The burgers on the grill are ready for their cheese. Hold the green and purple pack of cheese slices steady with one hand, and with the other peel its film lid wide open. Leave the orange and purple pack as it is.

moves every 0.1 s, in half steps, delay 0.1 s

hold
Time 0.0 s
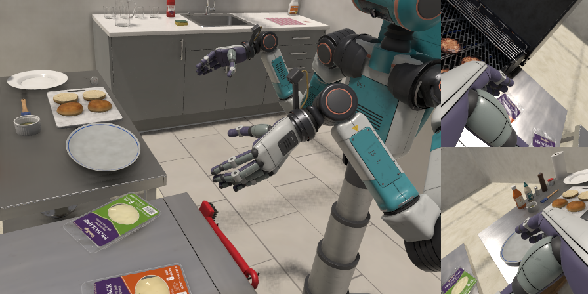C529 R501599559463547420409502542093t515490622i521603619m504605623r487605619l472601598e588644580 L508589411418544536526473593093t515510622i521397619m504395623r487394619l472399598e609613384

R500498500 L500498500
hold
Re495504506 Le496504498
Re490508510 Le493506498
Re487510512 Le490508497
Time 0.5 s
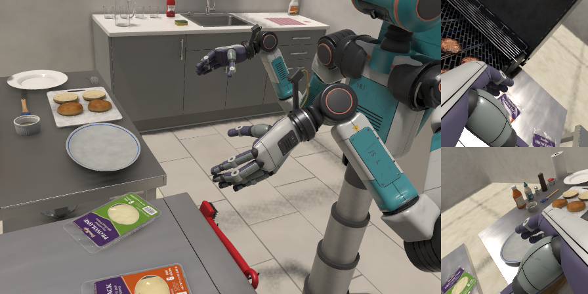C529 R500599559463547420409502542093t515490622i521603619m504605623r487605619l472601598e587644580 L508589411418544536526473593093t515510622i521397619m504395623r487394619l472399598e608613384

Re485510514 Le489510498
Re484510515 Le486510498
Re480512517 Le485510496
Re477512520 Le483512498
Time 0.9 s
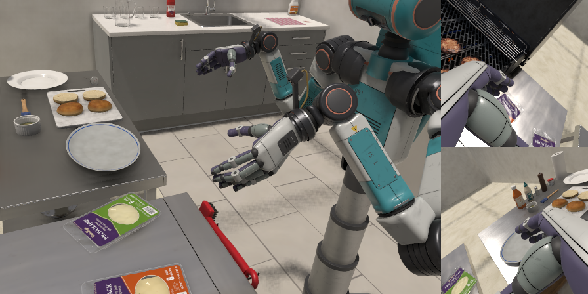C529 R500598559463547420410502542093t515490622i521603619m504605623r487605619l472601598e584646583 L508589411418545536526473593093t515510622i521397619m504395623r487394619l472399598e606615384

Re476514521 L501496502e480514497
R501496502e472514523 Le480514497
Re471514524 Le479514496
Re472512526 Le478516497
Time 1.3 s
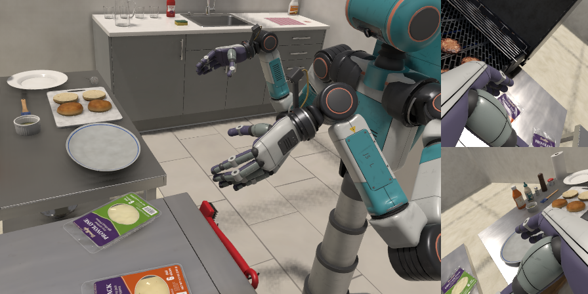C529 R501598560463547420410502543093t515490622i521603619m504605623r487605619l472601598e579649588 L508589412418545536526473593093t515510622i521397619m504395623r487394619l472399598e602618383

Re472512526 Le478516497
Re469512526 L500498500e478514497
Re469510526 Le475514496
Re469508526 Le476516498
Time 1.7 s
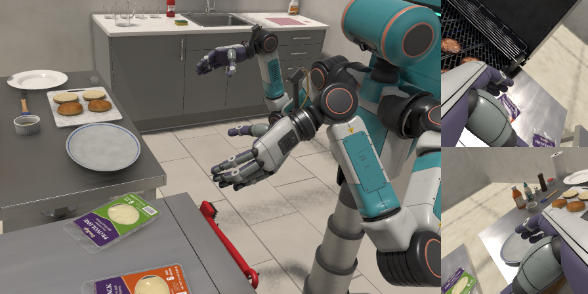C529 R501598560463547420409502542093t515490622i521603619m504605623r487605619l472601598e573652593 L508589411418545536526473593093t515510622i521397619m504395623r487394619l472399598e597621382

Re471508524 Le476514498
Re471506522 Le476514498
Re473506520 Le476512498
Re473504520 Le476512498
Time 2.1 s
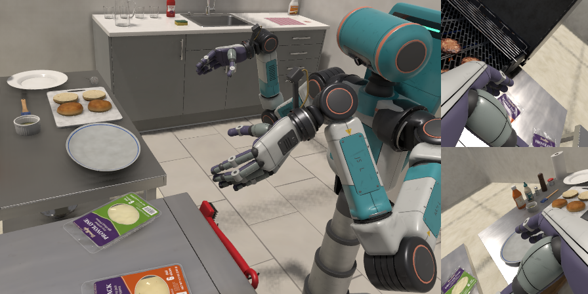C529 R501598560463547420409502542093t515490622i521603619m504605623r487605619l472601598e567654599 L508589411418544536526473593093t515510622i521397619m504395623r487394619l472399598e591625382

Re473504520 Le476512498
Re474504519 Le476512498
Re476502518 Le477510500
Re478502517 Le477510500
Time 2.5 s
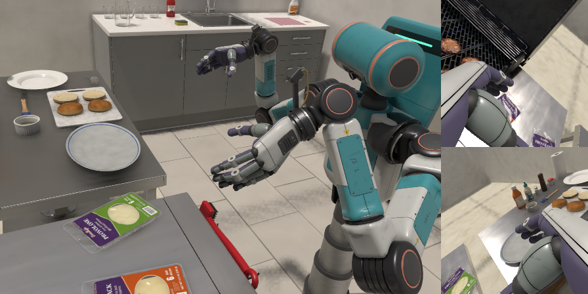C529 R501598560463547420409502542093t515490622i521603619m504605623r487605619l472601598e561655603 L508589411418545536526473593093t515510622i521397619m504395623r487394619l472399598e586627382

Re476502515 Le479510498
Re478502514 Le477510500
Re480502513 L501500502e478510501
R502500499e481502512 Le480508500
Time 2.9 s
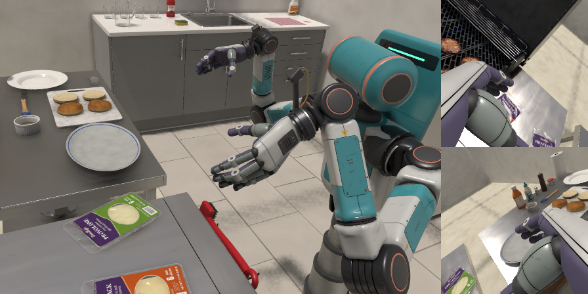C529 R501598560463547420410502543093t515490622i521603619m504605623r487605619l472601598e556655607 L508589411418545536526473593093t515510622i521397619m504395623r487394619l472399598e581629382

Re480502510 Le480508500
Re482500509 Le481508502
R500500500e485500506 L500500500e486506501
Re488502504 Le492502496
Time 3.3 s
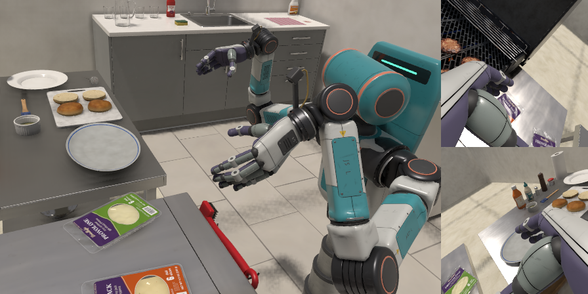C529 R501598559463547420410502542093t515490622i521603619m504605623r487605619l472601598e552655609 L508589412418545536527473593093t515510622i521397619m504395623r487394619l472399598e577631382

Re491502504 Le496500495
Re492502503 Le499500496
Re494502502 Le499500496
R500502500
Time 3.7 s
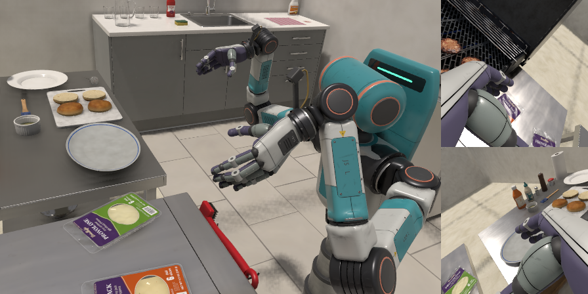C529 R501598559463547420409502542093t515490622i521603619m504605623r487605619l472601598e549655610 L508589411418545536526473593093t515510622i521397619m504395623r487394619l472399598e576631381

Re496502501 L500502500e500502497
hold
hold
hold
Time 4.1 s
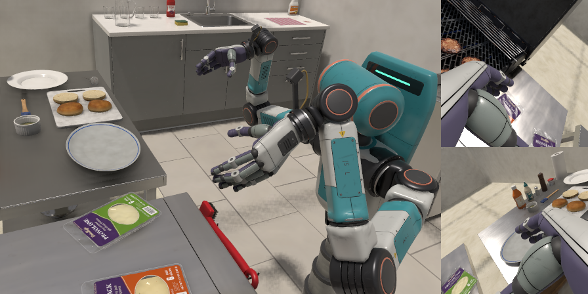C529 R500598559463547420409502542093t515490622i521603619m504605623r487605619l472601598e548655610 L508589411418545536526473593093t515510622i521397619m504395623r487394619l472399598e576631381

hold
hold
hold
Rt514508502i501506498m500502500
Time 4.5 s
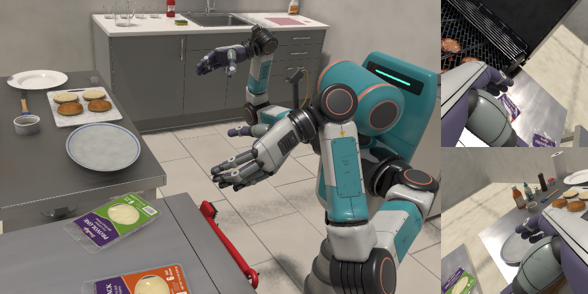C529 R501599559463547420409502542093t515490622i521603619m504605623r487605619l472601598e548655610 L508589411418544536526473593093t515510622i521397619m504395623r487394619l472399598e576631381

Rt543532499i502517491m500514496r499506497l499501499
Rt558562484i504529481m500527489r498516492l497504497
Rt544584463i504528479m500532483r497525484l493510492
Rt502586453m501531478r496529477l490516485
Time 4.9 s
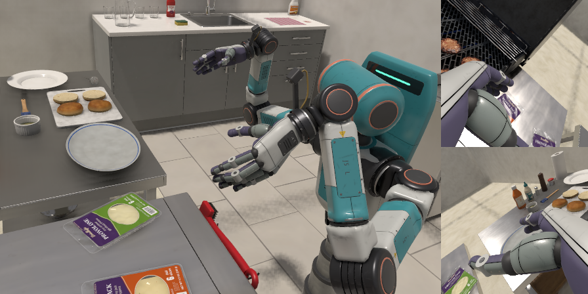C529 R501599559463547420409502542080t567530617i524626607m504624617r486616615l470604597e548655610 L508589411418544536526473593093t515510622i521397619m504395623r487394619l472399598e576631381

Rt481558465l492512488
Rt482526485i501501498l496507492
Rt490507497i500496504m500501499
Rt499500501i499480513m500487511r500495505l500499501
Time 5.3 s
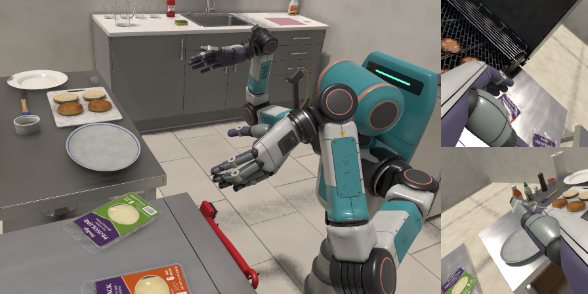C529 R501599559463547420409502542026t560601576i526636597m505649598r483640594l461618583e548655610 L508589411418544536526473593093t515510622i521397619m504395623r487394619l472399598e576631381

Rt502497503i498463515m500466519r502477515l502489509
Rt505494504i498458509m500455516r503463518l504473514
Rt503497502m500460507r503460511l505466511
Rt504497500m500475500r502471504l504470504
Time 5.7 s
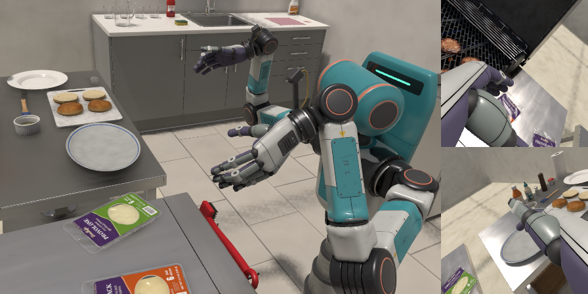C529 R501599559463547420409502542000t563597579i524593611m505605617r485606612l465595597e548655610 L508589411418544536526473593093t515510622i521397619m504395623r487394619l472399598e576631381

Rt502499500i499495499m500488499r501484500
Rt501498501r500491499l501492499
Rt500499501r500495499
Lt514492502i501494498m500497500
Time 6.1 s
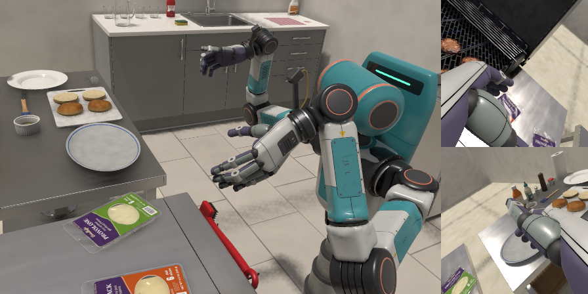C529 R501599559463547420409502542000t564596579i523589610m505593616r486589612l467577596e548655610 L508589411418544536526473593093t515510622i521397619m504395623r487394619l472399598e576631381

Lt543468499i502483491m500486496r499494497l499499499
Lt558438484i504471481m500477491r498483491l497496498
Lt544416463i504472479m500467483r496473483l493490492
Lt502414453m500470480r496474481l490484485
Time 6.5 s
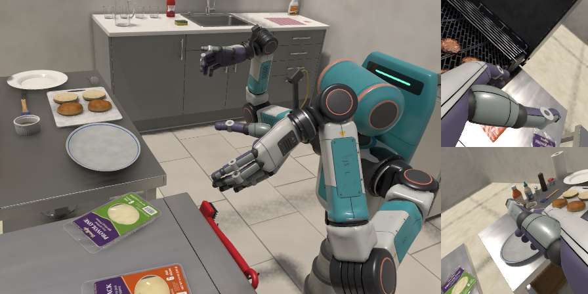C529 R501599559463547420409502542000t564596580i523589610m505593616r486588611l467577597e548655610 L508589411418544536526473593079t567470617i524374607m504378617r486384614l470396597e576631381

Lt484444466m500480484l492488488
Lt479473485i501497497l496493492
Lt489493498i501497497m501495495r500497497
R497500502i500496500m500495500r500495500l501496500 L500500503t493496500i501497497r500497497l499498497
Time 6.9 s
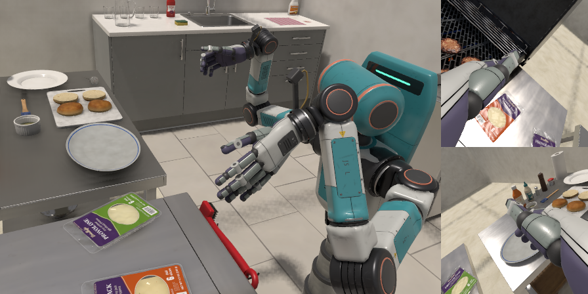C529 R501599559463547420409502542000t564596580i523589610m505593616r486588611l467577597e548655610 L508589411418544536526473593027t560399576i526362595m504352599r483362598l461382584e576631381

R474510515497496500500i500498499m500497500r500497499l500498499 L492512509495506496500t496498500i500497497r500497497e508498494
R444522529494494502500i500496499m500496499r500496499l500497499 L483526518488512494500r500497497e518496487
R418538531494490502500i500496499m500495499r500495499l500496499 L478534524484514492500m500500499r500497497l500499499e519494486
R405552527494488502500t499500500i500495499m500495499 L478536527484516492500t499499499e519494486
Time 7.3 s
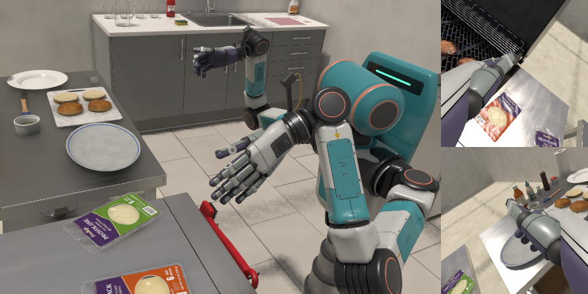C529 R492602563466545417408503539000t564596580i523585609m505589616r486583610l468574596e549659609 L505593414422549538531478593027t556397576i527359592m505350597r483359594l460380581e577631379

R399562516496488501500t498501500i500495499m500494499r501495499l501496499 L476542528483520490500t501500498m500499499e520486487
R401568502498488501500t495502499i500495499m500494499r501495499l501496499 L474548532482522489500r500499499e512490493
R404570485500486503500t494503499i500495499m500494499r501495499 L475550534480522490500t500500499
R407570473502486503500t502499500m500496499r500496499l500497499 L476552535480522490500
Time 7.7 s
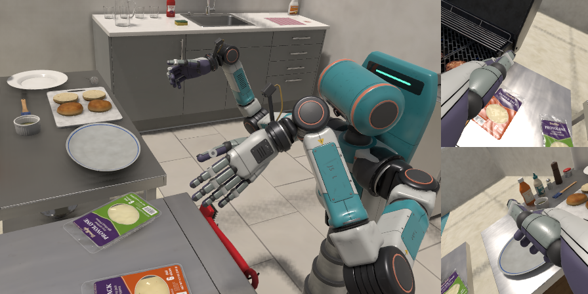C529 R468618565476543413404503527000t560598579i523578608m505581614r487576609l469568595e550665607 L500605422433561541545490589027t556397574i527359592m505349596r483358592l460380581e580629377

R413570458504486502500r500497499l500498500 L478552534480522490500
R418566444505486504500i500496499m500496499r500496499l500496499 L478550534481522492500
R422556433509484506500l501497499 L482552536481524492500
R428544424512482506500i499496499m500496499r500496499l501497499 L485550536483524490500
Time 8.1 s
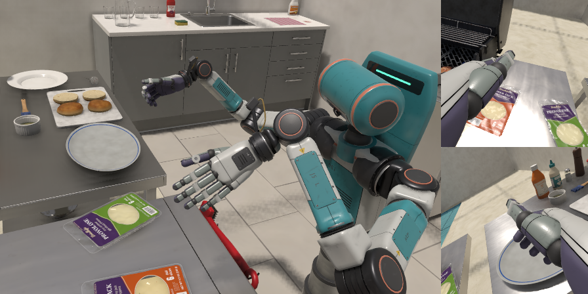C529 R450633554486546413401500515000t564596579i523574607m505576613r487572608l469564594e545662606 L495617430445572542560499580027t555396574i527359592m505349596r483358592l460380581e578633379

R449524438509486506500i499497499m500497499r500497499l501498499e468444504 L490536527488518494500
R472506459505492504500m500498499e480448507 L496522515493510498500
R483496468504494502500l500499500e489450508 L500516513494508499500
R483494468504496505500e486450505 L498514511494508499500
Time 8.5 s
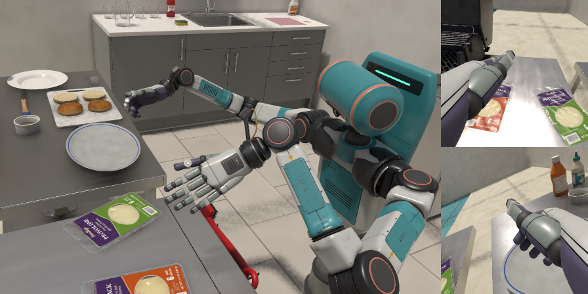C529 R441636543493551414400497506000t564596579i522571606m505574612r487569607l470562593e540650607 L494624435451577542568503573027t555396574i527359592m505349596r483358592l460380581e577636380

R483498468505494504500e487448502 L496514511495506496500e498498501
R482498469504494502500e483450498 L496514511495506496500
R481496472504496502500i500498499m500497499r500498499l500498499e481468492 L497514512494508499500
R482498469505494504500r500497499e472502479 L497518512494508499500
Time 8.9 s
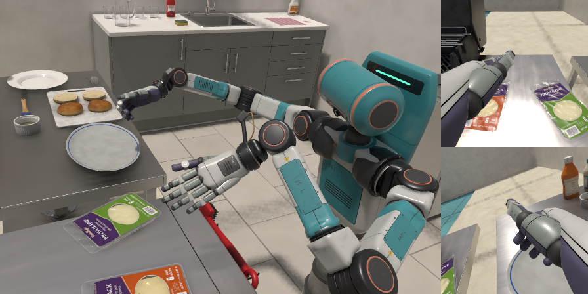C529 R438636537495553416400495502000t564596579i522571606m505574612r487569607l470562593e537641607 L493627437455579541571504570027t555396574i527359592m505349596r483358592l460380581e576635381

R482498463506492505500m500498499e461532464 L497518512493508498500
R483498458506492505500e455548454 L498518514493510498500
R483498458508492504500e454544449 L498518514493510498500
R482498456508492504500i500499500m500499499l500499500e457530450 L498520514493508498500
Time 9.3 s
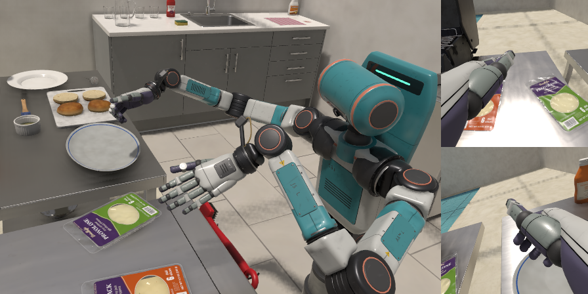C529 R434636529498557418400492496000t564596579i522569605m505571611r487566606l470560592e529646600 L493631440459582540576507565027t555396574i527359592m505349596r483358592l460380581e576637381

R479500438509488506500i500498499m500498499r500498499l500498499 L497526522492512496500
R473504408516482511500i500499500m500499500r500500499l500499500 L497540532486520495500
R470516387521478514500i500498499m500498499r500498499l500498499 L496548538484526495500
R475528384522476516500r500499499l500499500 L496548541484526495500
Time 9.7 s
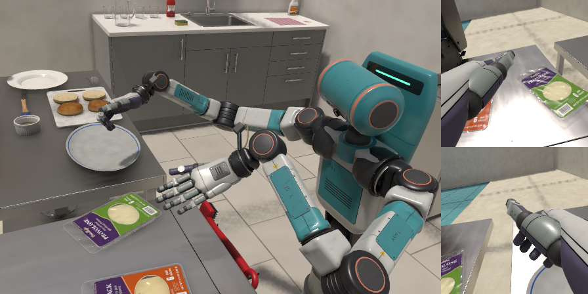C529 R428637513504566425402487484000t564596579i522568605m505570610r487565605l470559592e517651586 L492639445466586537583510554027t555396574i527359592m505349596r483358592l460380581e574639383

R483534388523476518500i500498499m500498499r500498499l500498499 L500548543485526496500
R487536387526476521500i500498499m500498499r501498499 L503552540485526496500
R491536382527476522500t499501500i500497499m500497498r501497499l500498499 L504554539485526496500e493514508
R495536384528474524500t497502500i500497498m500497498r500497498 L504552542486526498500e493512508
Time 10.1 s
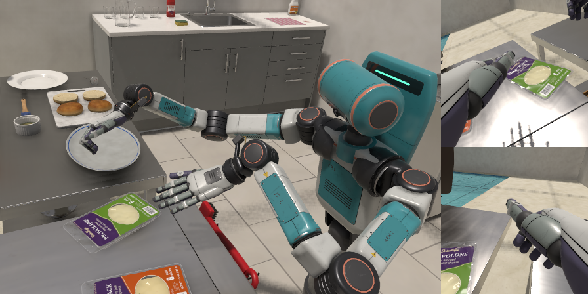C529 R424646488507580440410479462000t564596579i522565604m505567609r488563604l470557591e506652565 L492650454476592532593512535027t555396574i527359592m505349596r483358592l460380581e572643385

R499536386530474527500t495503499i500497498m500497498r500497498l501498499 L507550542484528499500
R502536386533472530500i500497498m500496498r500497498l501498499 L510550543484528499500
R504536389534472532500t497501499i500497498m500497498r500497498 L510544540487526500500
R506534398534472535500t497501499l500499499 L508536534492520499500
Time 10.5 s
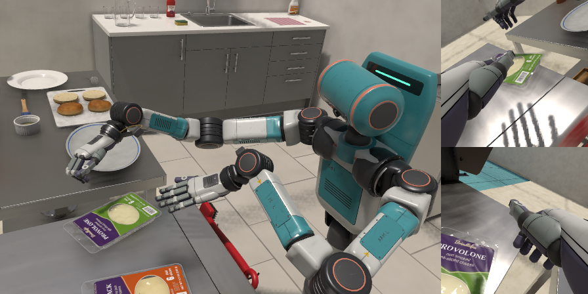C529 R423655463500593462425475438000t559598579i522562601m505563607r488559602l471555590e501649545 L494662463482595525598514514027t555396574i527359592m505349596r483358592l460380581e570646388

R507528420528478531500t505497501i500499500l500498498 L506528525492516499500
R505518446521486522500m500499500 L506522521493514500500
R502508473511492512500r500499500l500499499 L504512515
R501502492504496505500 L503504508500502500500
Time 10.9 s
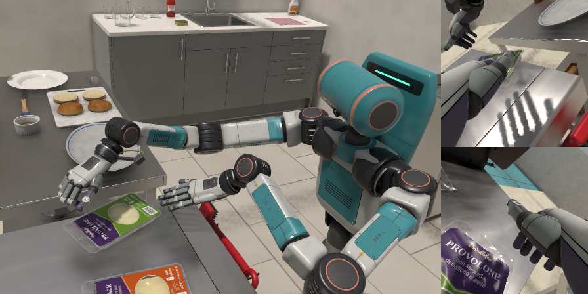C529 R423660448486597480441476423000t563596579i522560601m505562606r488558601l471553588e500646531 L496668469485597522599515501027t555396574i527359592m505349596r483358592l460380581e568648390

R500500500
hold
hold
hold
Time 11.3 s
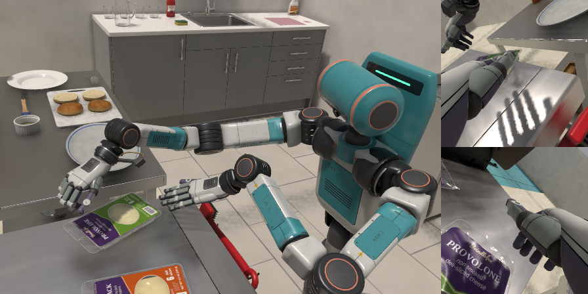C529 R423661448485597481442476422000t564596580i522560601m505561606r488557601l471553588e500646529 L496668469486596522599515501027t555396574i527359592m505349596r483358592l460380581e568649390

hold
R501498502
hold
hold
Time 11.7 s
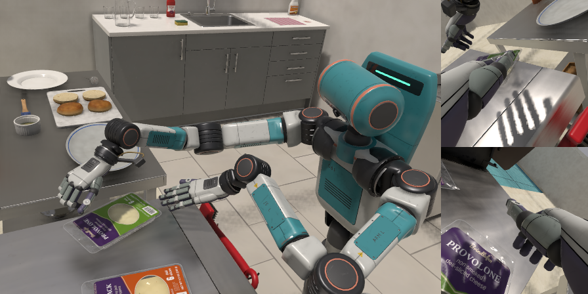C529 R423661448485597481442476423000t564596580i522560601m505561606r488557601l471553588e500646529 L496668469486596522599515501027t555396574i527359592m505349596r483358592l460380581e568649390

R479520478495500504500 L473512510500502500500
R456542455489502508500 L442526523
R452554449487502510500 L430534527
R458550457489502508500 L435530527
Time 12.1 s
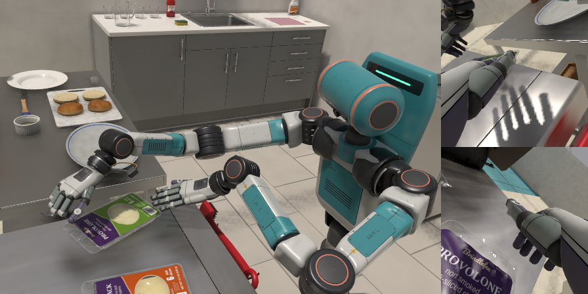C529 R417667442482595476442470424000t564596580i522560601m505561606r488557601l471553588e500647524 L488672472486597522599514500027t555396574i527359592m505349596r483358592l460380581e565650394

R474540472490500507500 L452522519e477504532
R488538484495500506500 L470520507e488500517
R496536495 L486516501
R500528500498500501500 L496514501
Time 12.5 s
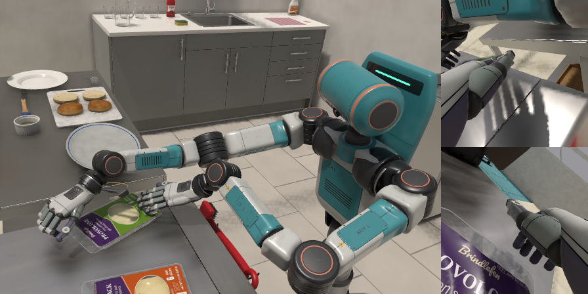C529 R412677437477593471443463426000t564596580i522560601m505561606r488557601l471553588e503648513 L478678475486597522599514500027t555396574i527359592m505349596r483358592l460380581e560652401

R505516504 L500516500
R509508508 L502520499
R506502508 L502524499r499501500
L500526500m499500500
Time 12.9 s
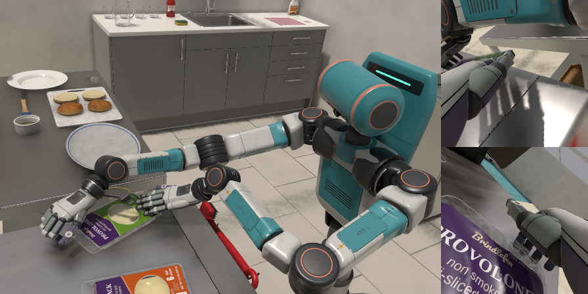C529 R413679438477593470444462427000t564596580i522560601m505561606r488557601l471553588e503651516 L478680475484596522599517500028t555396574i527359592m505348594r484355588l461378579e561654401

L500524500m499501501r498503503l499502502
Lm499502502r498504504l499503503
Lm498503504r498505506
Lm498505505r498507509l499502503
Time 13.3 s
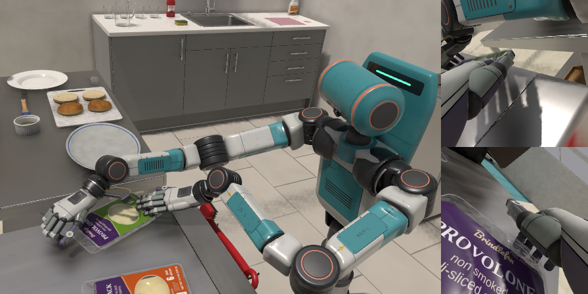C529 R413680438477593470444462426000t564596580i522560601m505561606r488557601l471553588e503652516 L478681476481596521598519500028t555396574i527359592m505347592r483354587l461378578e561655401

Lr497508510l499503504
Lm499505506r497509510
R497502500 Lm499508509r497508510l499505506
R496502498 Lm499506508r497509511
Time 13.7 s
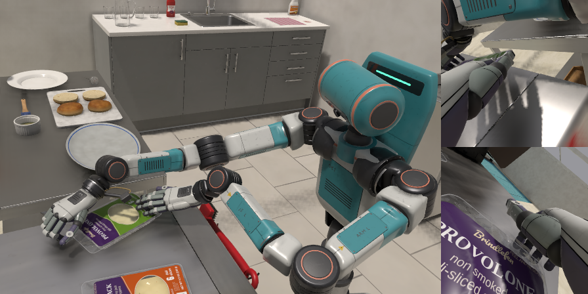C529 R413680438477593470444463426000t564596580i522560601m505561606r488557601l471553588e503652516 L478681476481596521598519499028t555396574i527359592m505348593r483356588l460378579e561655401

Lr498510511
L502518499503500488500m499506507r497507509l500504505
Lm499505506r497508509l500504505
Lm499505507r497508509l500504505
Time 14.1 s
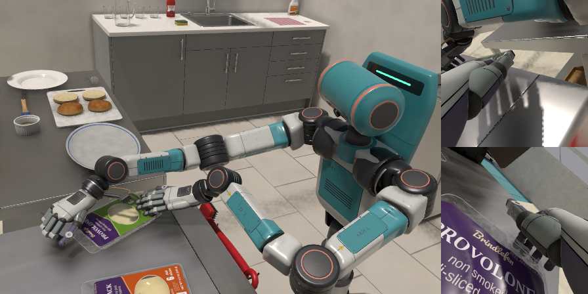C529 R413680438477593470444462426000t564596580i522560601m505561606r488557601l471553588e503651515 L477681475481596520598520499027t555396574i527359592m504349595r482356590l460380581e561654401

R500502503 Lm499506507
R503502508 Lm499506507r498509510
R507502510 L503522500r497510511
R506500508
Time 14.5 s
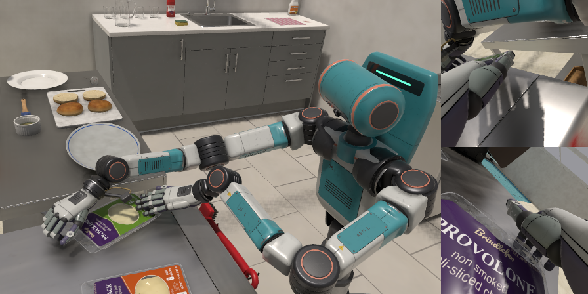C529 R413680439477593470444463426000t564596580i522560601m505561606r488557601l471553588e503652517 L477680475481596520598520499027t555396574i527359592m504350596r483357591l460380581e561654401

R504498505
R501494502 Lr498510511
R498492501 Lm500506507r498511511
R498490501
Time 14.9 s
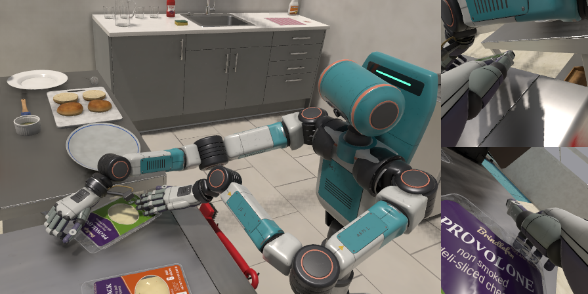C529 R414679440477593470444463426000t564596580i522560601m505561606r488557601l471553588e503654519 L477680475480596520598520499027t555396574i527359592m504350596r482357591l460380582e561654401

R500488500e496490508
R498486501i500499499 Lr498511512
R498486501
R501488502 Lm500505506
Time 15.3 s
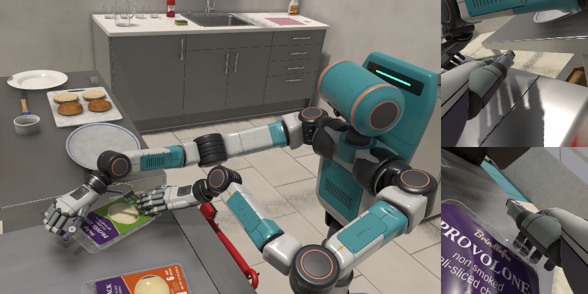C529 R414677440477593470444463426000t564596580i522561601m505561606r488558601l471553588e502652520 L477680475480596520598520499027t555396574i527359592m504350597r482358592l460380582e561654401

R501488502i500499499 Ll501503503
R502488503 Lm500505505r497512512
R502490503 Lm500506506l500502502
Lm500505505l500502502
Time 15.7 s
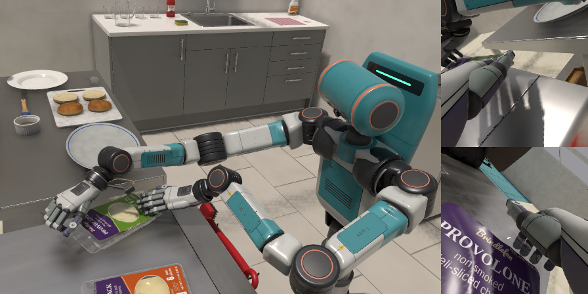C529 R415674440477593470444463426000t564596580i522560600m505561606r488557601l471553588e502651522 L477680475480596520598520499027t555396574i527359592m504350597r483358592l460380582e561654401

Lm500506506r497511511
Lr497512512
Ll500503503
R500494503 L504518499m500506507
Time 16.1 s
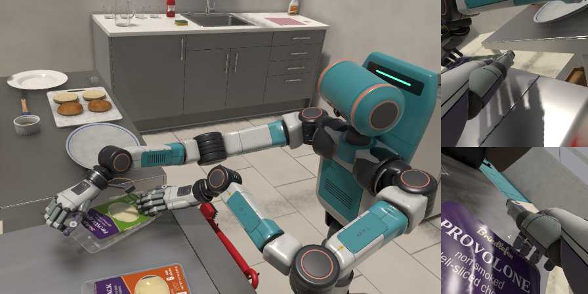C529 R415674440477593470444463426000t564596580i522560600m505561606r488557601l471553588e502651522 L477680475480596520598520499027t555396574i527359592m504351597r483358592l460380581e561654401

R504484505 L504512499m500505506r497513512
R507472510 L503504500l501503504
R510466513 L503496500
R511462514 L503490500
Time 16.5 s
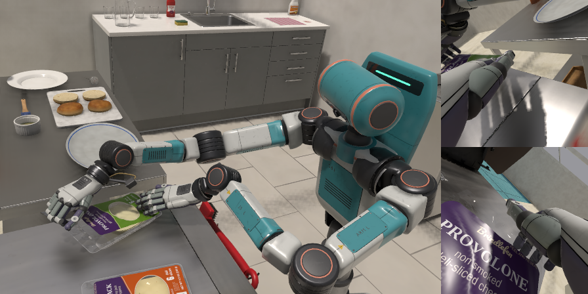C529 R416668442477593470444462426000t564596580i522560600m505561606r488557601l471553588e501651525 L477679475483596521598518499025t555396574i527359592m504353600r482361595l461383585e561653401

R514462515i500500501 L502486499m500502502l500498498
R514464512 L503486500m500499499r498507507l499497496
R510470510 L504490502m500496496r499504504l499497496
R509472508 L510494510m500496495r500502503
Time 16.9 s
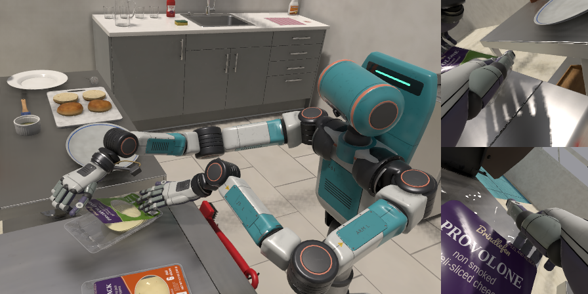C529 R419661445477593470444462427000t564596580i522560601m505561606r488557601l471553588e500649529 L478676476485597521599515499025t555396574i527359592m504353601r480367601l461381582e560651401

R509474508 L520498523r501502503
R511472512 L522504526m500499498r501502502
R512470513 L515512516m500499498r502500500
R518462517 L508516507m500500499r502498498
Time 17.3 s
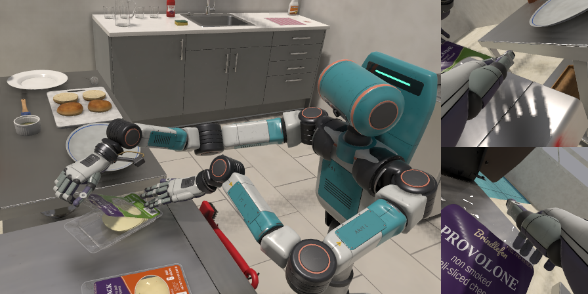C529 R421656447477593470443462427000t564596580i522560601m505561606r488557601l471553588e500648532 L481676479485597522599515500027t555396574i527359592m504350597r480366601l460380581e559652402

R526448528 L502518503r503499498
R537438540 L501516502r502499499
R544438549 L501514502r502500500
R552446556 Lr501501500
